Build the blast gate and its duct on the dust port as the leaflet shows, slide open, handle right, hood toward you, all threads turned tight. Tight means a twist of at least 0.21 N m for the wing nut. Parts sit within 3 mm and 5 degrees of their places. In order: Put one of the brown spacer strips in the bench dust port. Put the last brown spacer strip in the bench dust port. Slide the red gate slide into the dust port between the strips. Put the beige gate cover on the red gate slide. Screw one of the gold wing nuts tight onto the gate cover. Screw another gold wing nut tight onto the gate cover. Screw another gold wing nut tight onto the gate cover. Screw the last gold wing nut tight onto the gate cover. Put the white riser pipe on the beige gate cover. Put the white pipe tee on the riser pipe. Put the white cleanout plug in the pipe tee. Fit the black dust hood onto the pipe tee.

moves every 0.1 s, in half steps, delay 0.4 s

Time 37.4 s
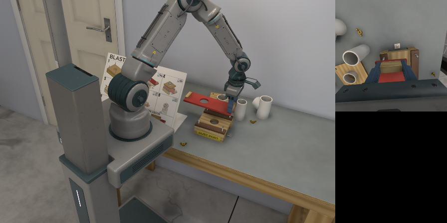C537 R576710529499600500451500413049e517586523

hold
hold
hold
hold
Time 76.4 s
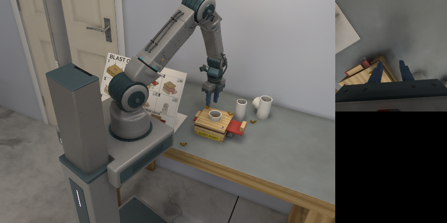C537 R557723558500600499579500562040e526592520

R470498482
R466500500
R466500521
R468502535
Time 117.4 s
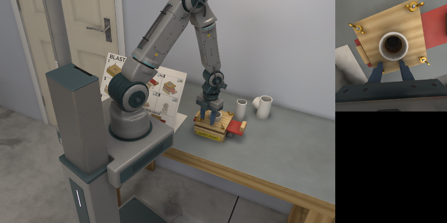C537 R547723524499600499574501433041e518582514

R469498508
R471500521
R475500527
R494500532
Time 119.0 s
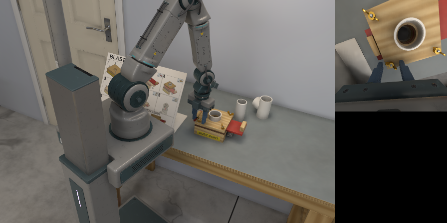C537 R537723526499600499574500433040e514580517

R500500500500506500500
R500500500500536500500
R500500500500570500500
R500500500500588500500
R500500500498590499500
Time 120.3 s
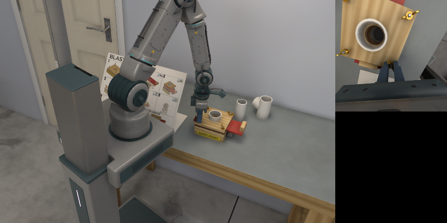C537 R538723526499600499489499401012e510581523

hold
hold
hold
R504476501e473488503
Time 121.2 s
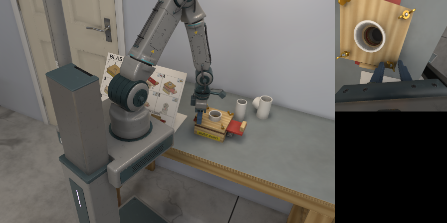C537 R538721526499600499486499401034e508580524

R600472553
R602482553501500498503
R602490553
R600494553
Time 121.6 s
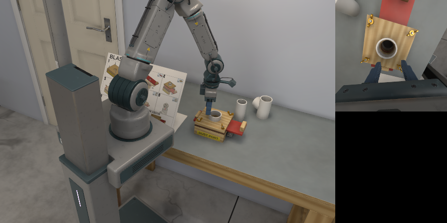C537 R550711532499600500486499401050e502579526

R600498553
R595502549
R570516535
R541526522
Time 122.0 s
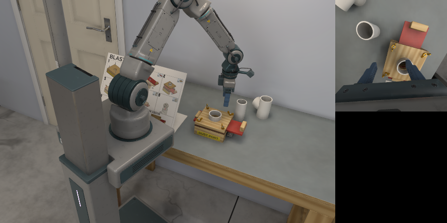C537 R571706543499600499486499401072e509586532

R518520509
R505508504
hold
R498500499
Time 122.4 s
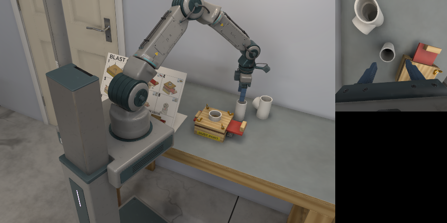C537 R589707553499600499486499401072e519598536

R500502500
R500520500
R499540502
R499550502500502500500
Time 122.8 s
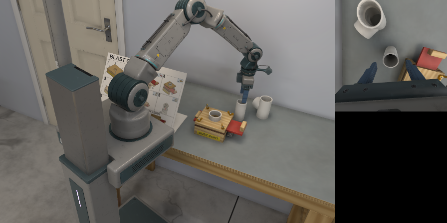C537 R592710554500600500486499401072e521601537

R500546500
R499540497
R500534500
R499522502
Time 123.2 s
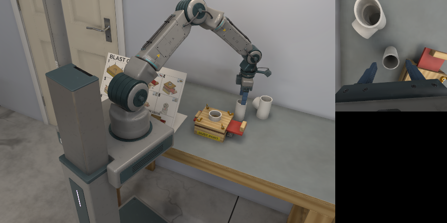C537 R592714554500600500486500401072e522603538

hold
hold
R499498497500500500465
hold
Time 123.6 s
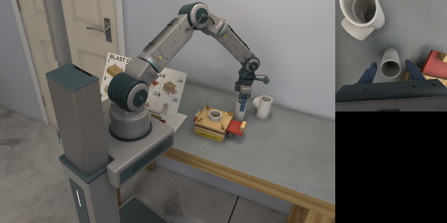C537 R591722554500600500486500401072e525608539

R500500500
hold
hold
hold
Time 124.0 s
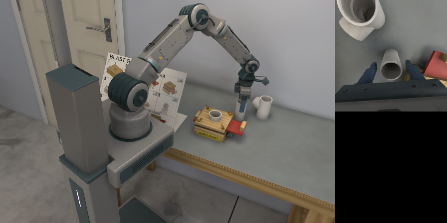C537 R591723554500600500486500401066e525609539

R497474497e487484499
R489446494e476464495
R474418484e461438485
R459408472
R448402468
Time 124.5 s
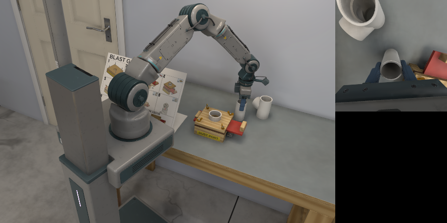C537 R591723554500600500486500401048e525609539

R441408463
R428432453
R414460444497498501500
R407484441
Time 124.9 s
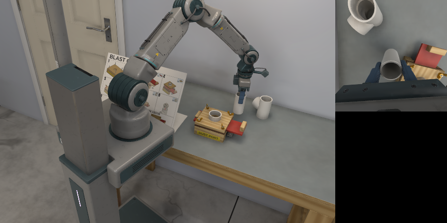C537 R587709551500600500486500401048e518597536

R409500442
R430516454
R456522470
R479518488
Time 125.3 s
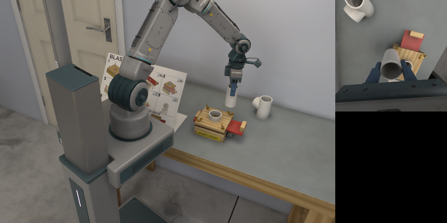C537 R572695542500600500486500401048e505581528

hold
hold
hold
R500508500
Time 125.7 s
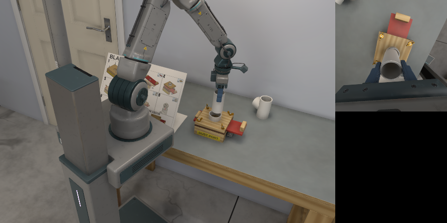C537 R557697533500600499486499401048e498574522

R500514500500502500500
R500516500
R500512500
R500516500
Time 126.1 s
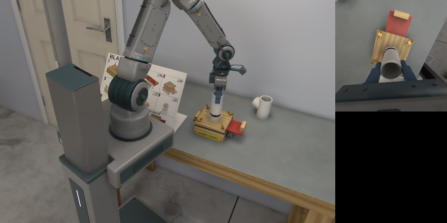C537 R556698532500600499486499401048e498574522

R500522500
R500528500
R500526500
R498516499
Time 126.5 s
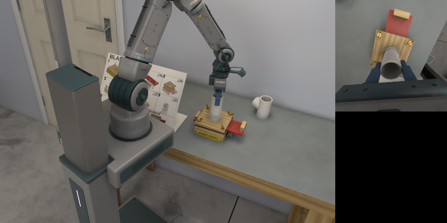C537 R556701532500600499485499401048e499576523

hold
hold
R500502500500500500500
hold
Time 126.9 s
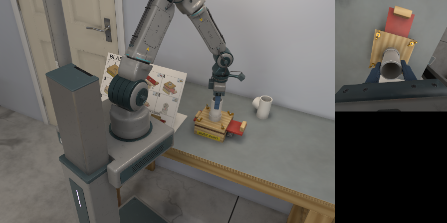C537 R556706532500600499485499401048e502578525

R500502500500500500516
hold
R500502500
hold
hold
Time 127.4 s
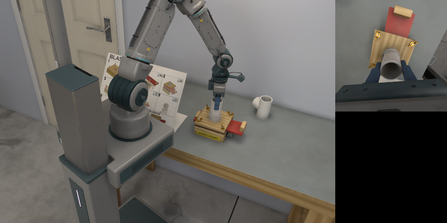C537 R556706532500600500486500401050e503578524

hold
R500478500
R502456501
R514442508
R530442516500500500503e482490497
R555446529500502500500e498504512
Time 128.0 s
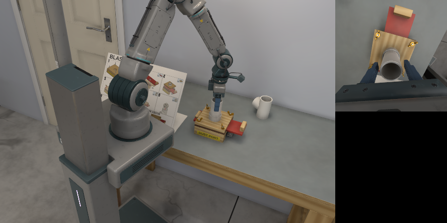C537 R556707532500600500486500401064e503578525

R575454539500504500506
R591476543500506500500
R598498541500508500507
R600518540500508500500
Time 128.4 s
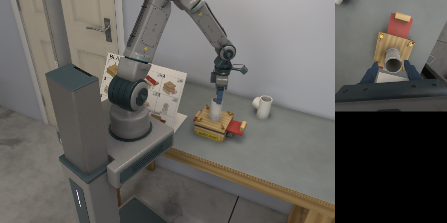C537 R559696534500600500486500401067e498575522

R599526538500508500500
R599532538502510501500
R599534538503510499500
R598534535501510498500
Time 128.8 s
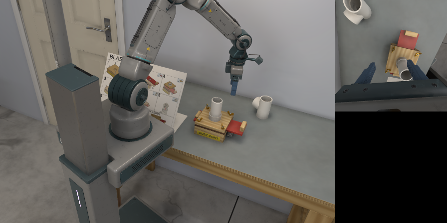C537 R577690542500600499481499402080e506582528

R598532535501510498500
R598532535503510499500
R592534533503508499500
R566536523501506498500
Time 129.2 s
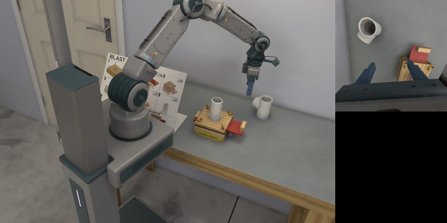C537 R597696550499600499475499403080e521598534

R537536514501504498500
R515522506
R506508502
hold
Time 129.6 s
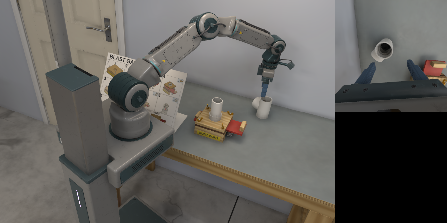C537 R617703557499600499469499405080e536619534

hold
R499518502
R499536504
R499544504501500503500
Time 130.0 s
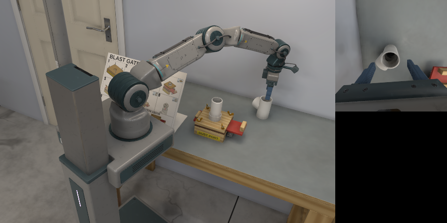C537 R622708558500600500467500406080e541628533

R501540503
R500536500
R500530500
R500518500
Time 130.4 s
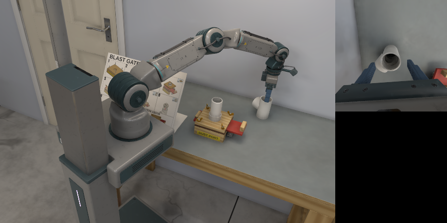C537 R622713559500600500467500406080e541630533

hold
hold
R500498500500500500466
hold
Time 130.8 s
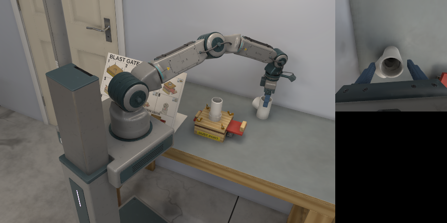C537 R622719559499600500467500406080e543634533

hold
hold
hold
hold
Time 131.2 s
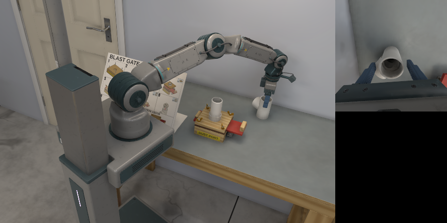C537 R622720559499600500467500406062e543635533

R493478497498494499500
R483454494498486499500
R463434486501464498500e463414512
R441432475500444500500
R428430471500432500500
R426432470499430502500
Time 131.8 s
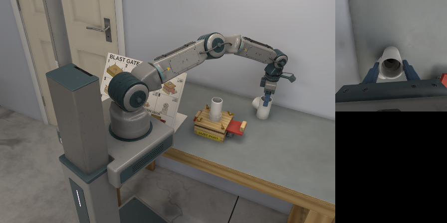C537 R622719559499600500469499405057e542634533

R427432468499428502500
R426432470499428502500
R426430470500428500500
R426430470498428499500
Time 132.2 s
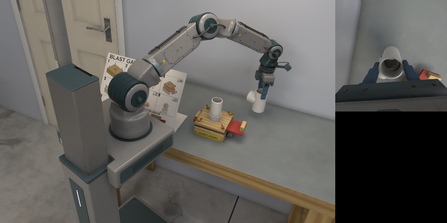C537 R611705555500600500503500400057e533613534

R428430471497428501500
R428430471499430502500
R428436469499430502500
R427444468499428502500
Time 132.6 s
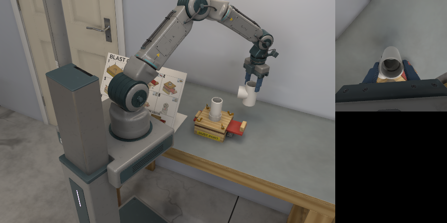C537 R596691548500600500552500414057e521592527

R427458468499428502500
R428470469499430502500
R428486469500430500500
R430500471500432500500
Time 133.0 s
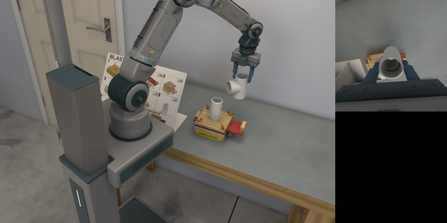C537 R581678542500600500587500451057e509577516

R443516476499446502500
R463522484499464502500
R484518492500482500500
R494506498500494500500
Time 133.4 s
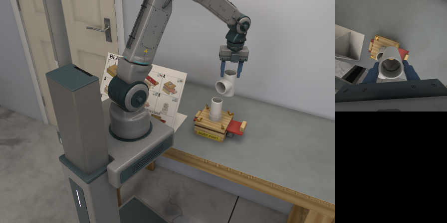C537 R567671537499600499600501494057e498568505

hold
hold
hold
hold
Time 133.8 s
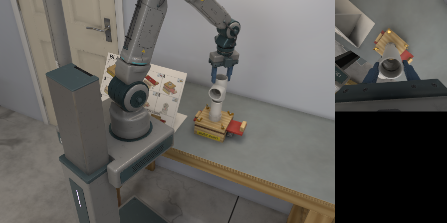C537 R557675532499600499596501529057e494565501

R499508497
R497516497
R499516497
R500512500
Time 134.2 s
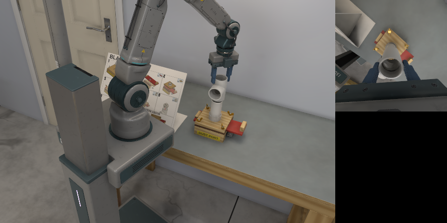C537 R557675532499600499596501529057e494565501

R500516500
R498522499
R498526499
R500524500
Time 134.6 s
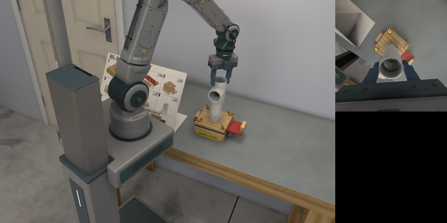C537 R557678532499600499596501529057e494566501

R500516500
hold
hold
R501504498500500500516
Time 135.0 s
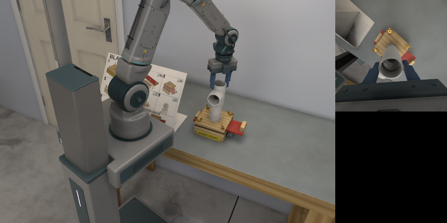C537 R556683532499600499596501529057e497567503

hold
hold
hold
hold
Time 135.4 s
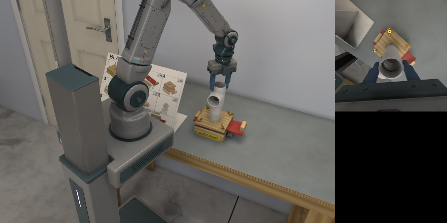C537 R556684532499600499596501529057e497567503

hold
R499476504
R495456513
R482462547
R467484582500498500488
R454504600
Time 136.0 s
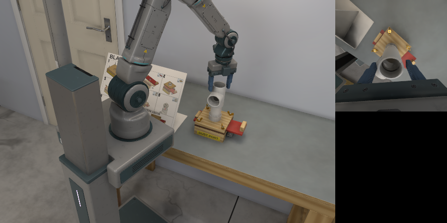C537 R556684532499600499596501529073e498567504

R445512601500496500486e487510544
R438516596500494500500
R433520597500492500497
R430524593502492501500
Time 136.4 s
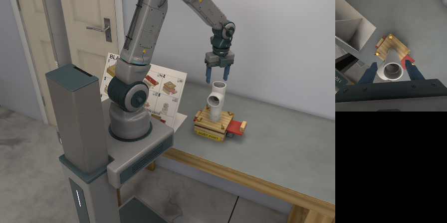C537 R553678540499600499596501529061e494566504

R429526591502492501500
R429524591502490501500
R429526591500490500500
R429526586500490500500
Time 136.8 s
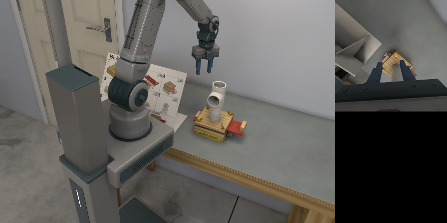C537 R541681561499600498594501533044e492569513

R423530580502488501500
R416536571502484501500
R408540562502480501500
R404544551502478501500
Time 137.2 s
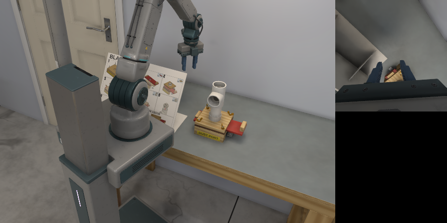C537 R528685578499600499592501538044e489573524

R403546542502476501500
R400548537500476500500e460526543
R400548537500476500500
R400548539500476500500
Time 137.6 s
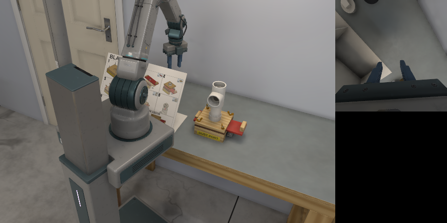C537 R509693596499600499587501549044e486578534

R402548538502476501500
R400548537502474501500
R400548537503474499500
R400548537503476499500
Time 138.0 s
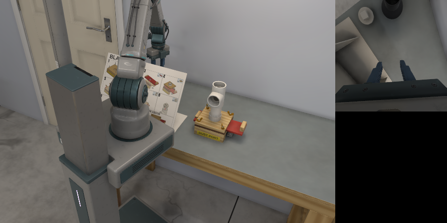C537 R489703604500600499577501563044e478583543

R408548534500478500500
R431544525500484500500
R458540516502490501500
R483524506502494501500
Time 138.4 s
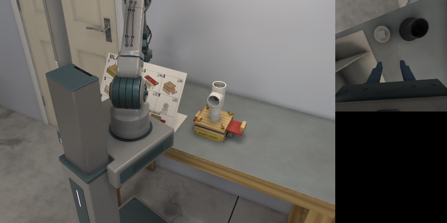C537 R469713613500600499565500576044e470591552

hold
R500500500
hold
R500502500
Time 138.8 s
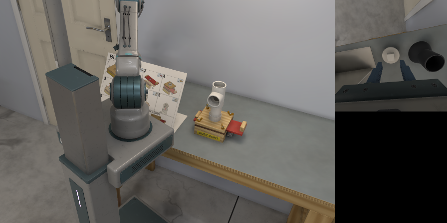C537 R454723618500600500555500584044e463600559

R502522501
R504542500499500502500
R503550499
R500540500
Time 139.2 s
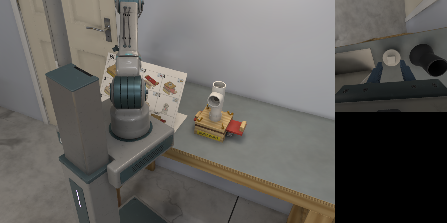C537 R453724618500600500554500584044e462601559

R498524499
hold
hold
R501498498500500500468
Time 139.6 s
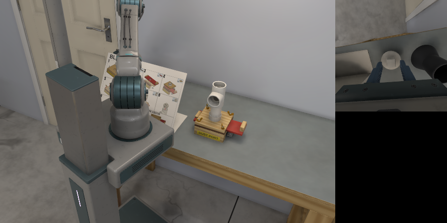C537 R454731618499600499554501584044e463606562

hold
hold
hold
hold
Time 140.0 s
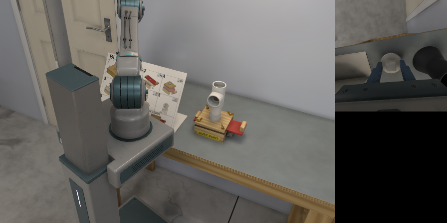C537 R453734618499600500554501584044e463608563

hold
R508478497500504500500
R517454489500508500500
R540438473500520500500
R561438457500530500500e519436456
R575438449500536500500
